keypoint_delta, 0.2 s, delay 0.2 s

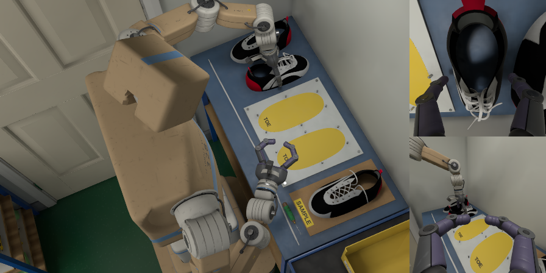R 57 1408 618, 29 8 95, 96 -1 -29, 23, tips 0 -20 130, 0 20 131. L 54 1620 1000, 10 99 3, -35 0 94, 115, tips 0 66 146, 0 -65 147. Base. Camera 1660, -11 90 41, 99 12 0

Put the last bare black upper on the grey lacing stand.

R500500500495500501504500499t500500500i500500500 L501425501498501503501501495t500500500i500500500 B500500500
